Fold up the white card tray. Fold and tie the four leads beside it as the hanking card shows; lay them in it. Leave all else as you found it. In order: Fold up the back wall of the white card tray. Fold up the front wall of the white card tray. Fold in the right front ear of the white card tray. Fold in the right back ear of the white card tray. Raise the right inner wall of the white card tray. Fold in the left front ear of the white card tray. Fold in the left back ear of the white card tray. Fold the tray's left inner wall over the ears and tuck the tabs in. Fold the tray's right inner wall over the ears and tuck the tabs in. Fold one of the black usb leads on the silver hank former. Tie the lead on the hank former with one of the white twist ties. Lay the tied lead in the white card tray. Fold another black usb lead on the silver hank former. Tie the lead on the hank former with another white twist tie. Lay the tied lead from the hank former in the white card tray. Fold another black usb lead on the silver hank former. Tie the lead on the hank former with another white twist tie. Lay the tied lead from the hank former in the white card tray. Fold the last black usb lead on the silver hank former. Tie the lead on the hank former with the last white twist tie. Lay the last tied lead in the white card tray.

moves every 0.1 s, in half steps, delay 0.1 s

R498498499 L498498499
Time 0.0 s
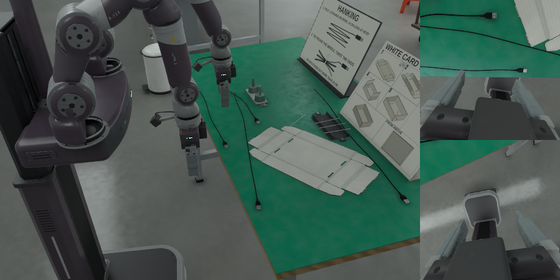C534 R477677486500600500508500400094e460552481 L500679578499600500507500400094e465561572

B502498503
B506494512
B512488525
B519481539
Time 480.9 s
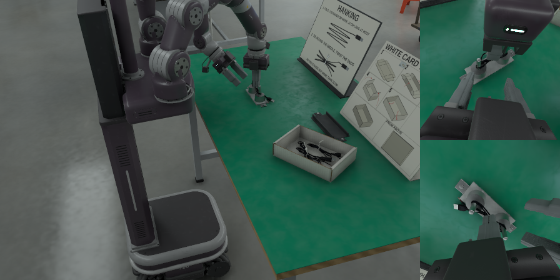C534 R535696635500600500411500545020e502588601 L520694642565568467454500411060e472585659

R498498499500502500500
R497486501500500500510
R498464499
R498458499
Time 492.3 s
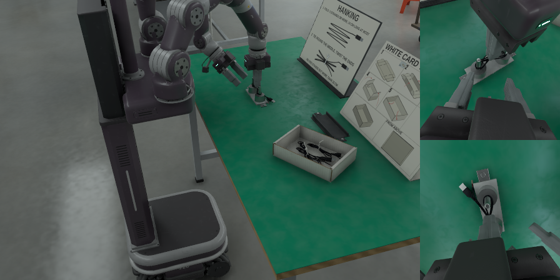C534 R535695635499600500400499507000e502588601 L520694642565568467454500411060e472585659

R499498497498608499520
R498500499501570498500
hold
R498498499500504500500
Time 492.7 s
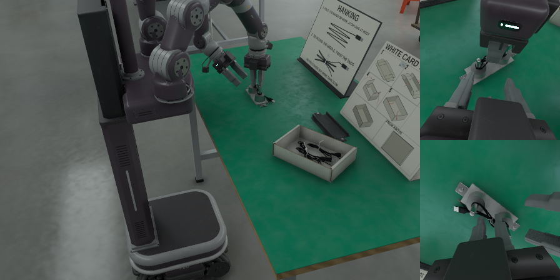C534 R535696635500600500412500547020e502588601 L520694642565568467454500411060e472585659

R498494499500500500510
R498476499
R499460497
R501468498
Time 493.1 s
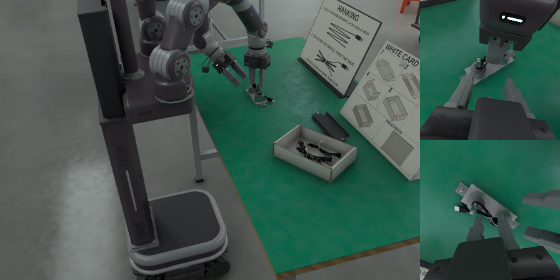C534 R535691635500600500412500547030e501585599 L520694642565568467454500411060e472585659

hold
R498498499
hold
R498498499500492500488
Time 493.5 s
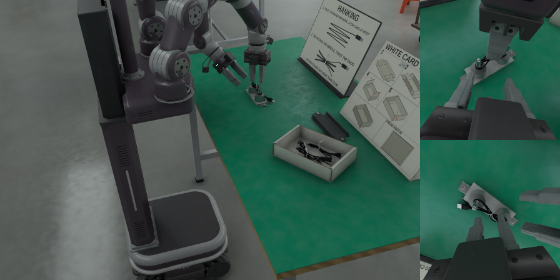C534 R535690635500600500412500547030e501584599 L520694642565568467454500411060e472585659

R498498499500452500500
R498498499500410500500
R498498499500388500500
R499498497500386500500
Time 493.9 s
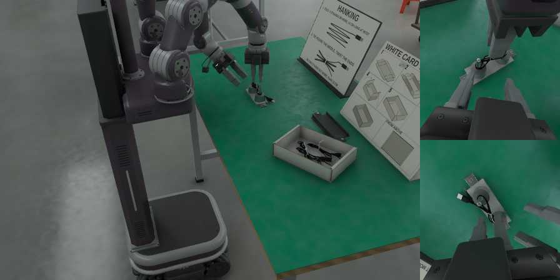C534 R535690635500600500400500495018e501584599 L520694642565568467454500411060e472585659

R499498497500384500500
R498498499502384501500
R498498499502384501500
R498500499502384501500
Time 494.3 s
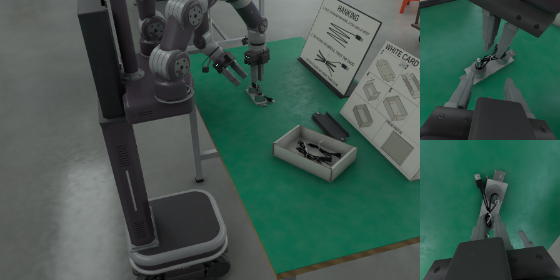C534 R535690635500600500445500416018e501584599 L520694642565568467454500411060e472585659

R498500499500384500500
R498500499501384498500
R498498499503384499500
R499498497500384500500
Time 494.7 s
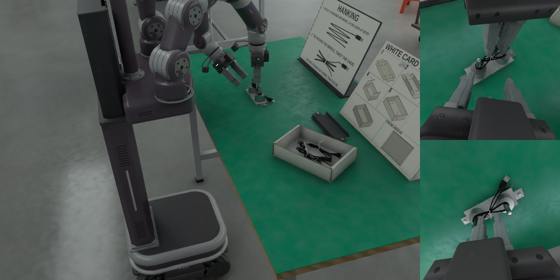C534 R535690635500600500525500403018e501584599 L520694642565568467454500411060e472585659

R499498497500384500500
R498500499500384500500
R498498499500384500500
R498498499500384500500
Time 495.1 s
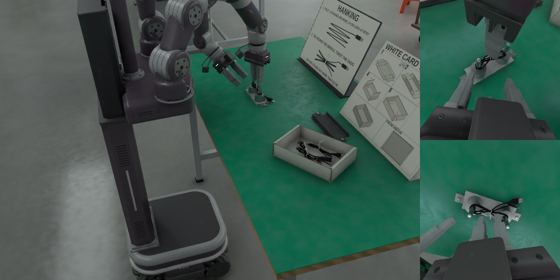C534 R535690635500600500584500445018e501585599 L520694642565568467454500411060e472585659

R498498499500384500500
R499500497500390500500
R499510497500430500500
R499522497502474501500
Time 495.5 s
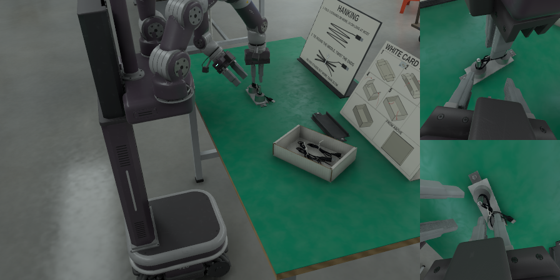C534 R535691635500600499599500513018e501585600 L520694642565568467454500411060e472585659

R498528499
R498526499501500498482
R498516499
hold
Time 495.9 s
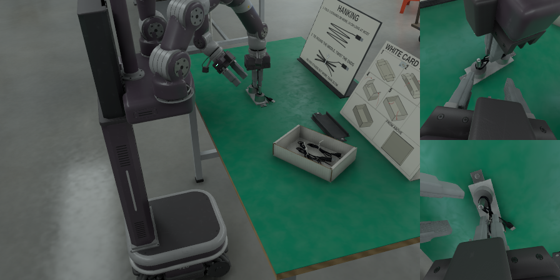C534 R535696635500600500599500516000e502588601 L520694642565568467454500411060e472585659

hold
hold
hold
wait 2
R499498497500544500500
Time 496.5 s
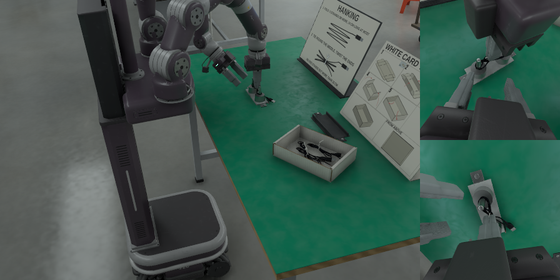C534 R535696635500600500599500515000e502588601 L520694642565568467454500411060e472585659

R499496497500586500500
R498496499500606500500
R498496499500608500500
R500496500500610500500
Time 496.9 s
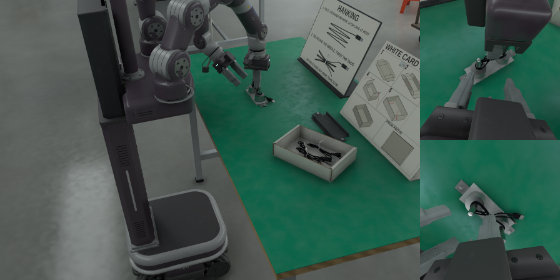C534 R535696635500600500586500449000e502588601 L520694642565568467454500411060e472585659

R501496498500608500500
R499496497500608500500
R499498497500608500500
R498498499500608500500
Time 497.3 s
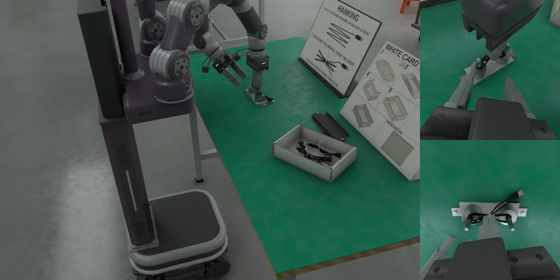C534 R535696635500600500525500403000e502588601 L520694642565568467454500411060e472585659

R498498499500608500500
R498498499500608500500
R499498497500608500500
R499498497500610500500
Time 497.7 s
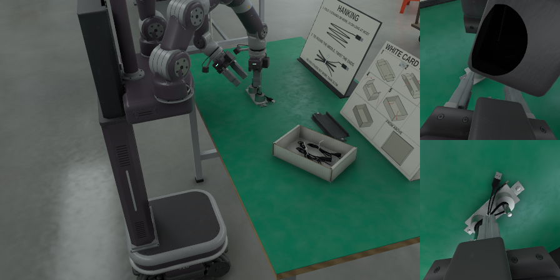C534 R535696635500600500441500419000e502588601 L520694642565568467454500411060e472585659

R499498497500610500500
R498498499500608500500
R498498499500608500500
R499498497498608499500
